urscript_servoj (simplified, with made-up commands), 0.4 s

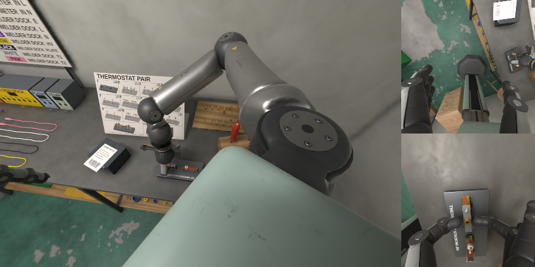R joints 89 50 -113 123 -69 -14 -141, 403 -228 43, 2 1 -100, 52 -86 1, 19, tips 0 -20 129, 23 103 129, 0 17 130, -23 98 133. L joints 147 28 -111 121 -70 46 -88, 398 102 402, 0 0 -100, 0 -100 0, 126, tips 0 76 145, 23 -74 147, 0 -74 147, -23 -74 147. Torso joints 776. Base. Head -52 52. Camera 101 -60 676, 38 -48 -79, -79 -62 0
right: servoj([1.5489, 0.8664, -1.9687, 2.1382, -1.2108, -0.2501, -2.4552])
right: rq_move(216)
right: set_thumb([0.000, -0.020, 0.129])
right: set_index([0.023, 0.103, 0.129])
right: set_middle([0.000, 0.017, 0.130])
right: set_ring([-0.023, 0.098, 0.133])
left: servoj([2.5574, 0.4850, -1.9342, 2.1066, -1.2289, 0.8036, -1.5398])
left: rq_move(0)
left: set_thumb([0.000, 0.076, 0.145])
left: set_index([0.023, -0.074, 0.147])
left: set_middle([0.000, -0.074, 0.147])
left: set_ring([-0.023, -0.074, 0.147])
set_torso([0.776])
set_base([0.000, 0.000, 0.0000])
set_head([-0.9073, 0.9086])

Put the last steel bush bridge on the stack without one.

right: servoj([1.6025, 0.8829, -1.9382, 2.1869, -1.2703, -0.2047, -2.3917])
right: rq_move(224)
right: set_thumb([0.000, -0.018, 0.128])
right: set_index([0.023, 0.101, 0.131])
right: set_middle([0.000, 0.015, 0.129])
right: set_ring([-0.023, 0.102, 0.130])
left: servoj([2.5577, 0.4854, -1.9337, 2.1075, -1.2288, 0.8036, -1.5390])
set_base([0.000, 0.000, 0.0003])
